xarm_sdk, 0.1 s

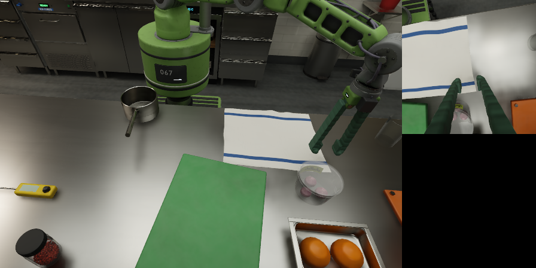R 597 583 61, 0 -3 -100, 0 100 -3, 52. Camera 1120 204 611, -70 -4 -71, -8 100 2
arm.set_servo_cartesian([597.4, 583.2, 61.1, -178.5, -0.2, -179.8])
arm.set_gripper_position(314)

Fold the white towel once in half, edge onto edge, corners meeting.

arm.set_servo_cartesian([598.2, 583.8, 41.1, -178.5, -0.1, -179.8])
